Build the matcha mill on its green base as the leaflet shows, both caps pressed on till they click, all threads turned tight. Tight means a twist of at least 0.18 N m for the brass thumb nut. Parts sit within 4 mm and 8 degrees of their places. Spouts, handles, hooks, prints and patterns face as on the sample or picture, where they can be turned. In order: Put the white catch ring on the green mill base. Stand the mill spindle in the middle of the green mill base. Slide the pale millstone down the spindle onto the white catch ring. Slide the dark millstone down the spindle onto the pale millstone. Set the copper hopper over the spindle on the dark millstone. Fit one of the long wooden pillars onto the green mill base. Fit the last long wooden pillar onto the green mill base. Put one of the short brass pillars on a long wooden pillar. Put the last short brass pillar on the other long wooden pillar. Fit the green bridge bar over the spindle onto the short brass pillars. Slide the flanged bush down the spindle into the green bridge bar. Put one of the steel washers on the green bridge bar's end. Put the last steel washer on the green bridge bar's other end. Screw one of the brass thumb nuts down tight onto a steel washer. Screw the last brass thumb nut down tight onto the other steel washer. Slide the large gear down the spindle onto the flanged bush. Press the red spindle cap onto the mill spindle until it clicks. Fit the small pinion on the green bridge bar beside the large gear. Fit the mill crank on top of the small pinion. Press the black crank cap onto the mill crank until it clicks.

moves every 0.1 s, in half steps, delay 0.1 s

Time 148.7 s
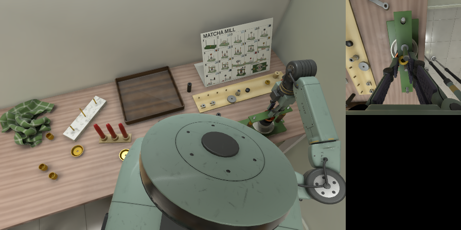C560 R608697375501600499523499403020e608659288

hold
hold
hold
hold
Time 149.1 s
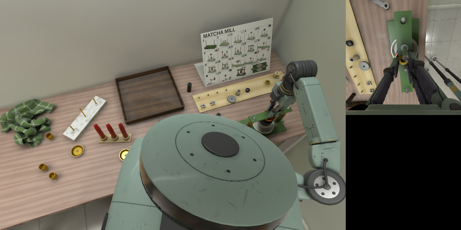C560 R608697375500600500523500403019e608659287

R500492500
R497472499
R495448499
R490438494
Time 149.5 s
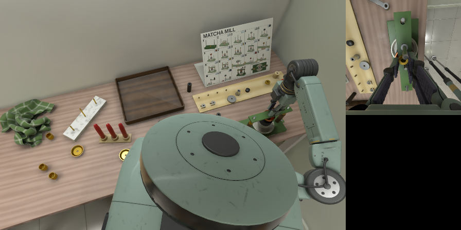C560 R608695374500600500523500403019e607658288

R482448489
R477464488
R483480491
hold
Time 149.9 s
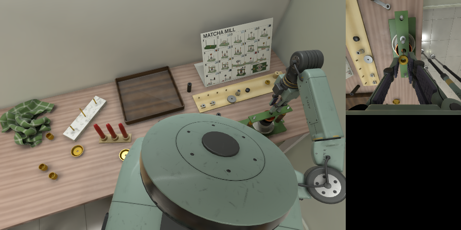C560 R604685373500600500523500403019e605652287

hold
hold
R504514502
R506528503
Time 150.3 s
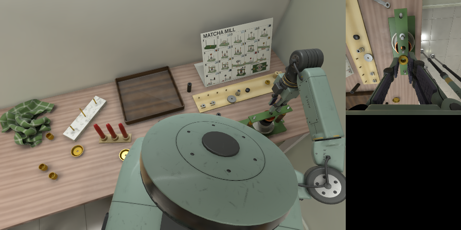C560 R604684372500600500523500403019e605652287

R506534503
R504528500
R502522499
R500516500
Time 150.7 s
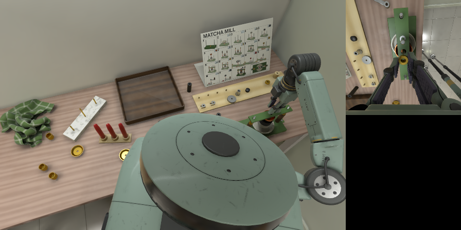C560 R605689373500600500523500403019e606654287

R500508500
hold
hold
R500500500
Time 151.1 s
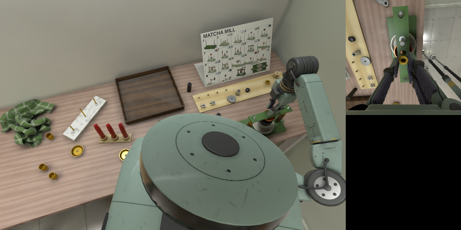C560 R605691373500600500523500403019e606656286

R500502500
R503512501
R505522501
R505528501
R503526501
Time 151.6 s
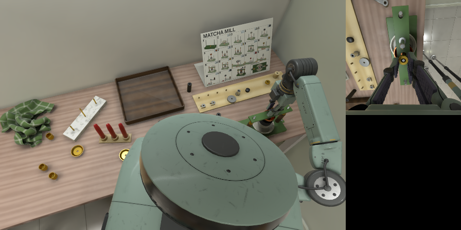C560 R605694373500600500523500403019e607657286

R501516502
R500506500
hold
hold
R500500500500500500510
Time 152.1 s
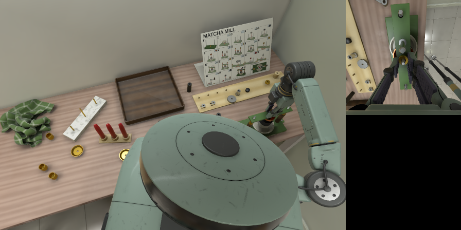C560 R606697373500600500523500403019e607658286

R500500500500500500508
hold
hold
hold
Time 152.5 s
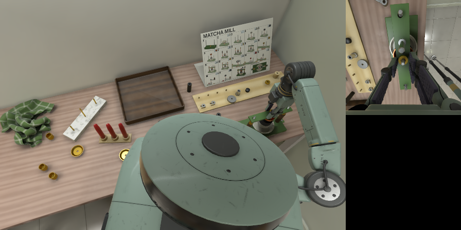C560 R606697373500600500523500403027e607658286

R504496502
R506494503
R508492502
R508492502
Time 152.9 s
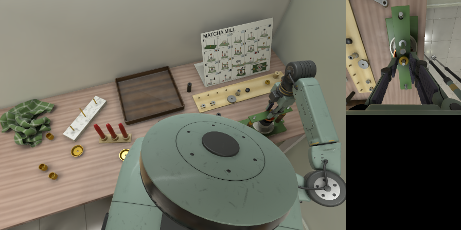C560 R606697373500600500523500403027e607658286

R505494501
hold
hold
R500500500500500500483
hold
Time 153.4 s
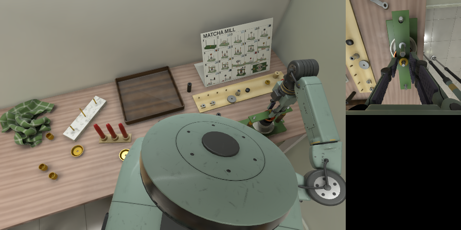C560 R608696373500600500523500403027e607658286

R500498500
hold
hold
hold
